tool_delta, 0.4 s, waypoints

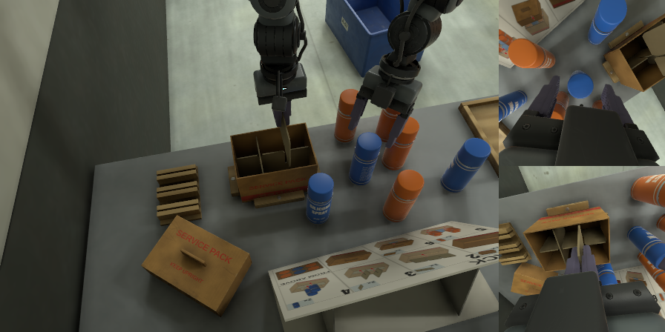R 4 634 518, 0 100 -6, 99 0 15, 6. L 186 636 470, -22 93 -30, -80 0 60, 72. Base. Camera 819, -9 84 53, 99 10 0

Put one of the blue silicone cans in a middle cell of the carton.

R503500556500499500494 L500500500 B500500500
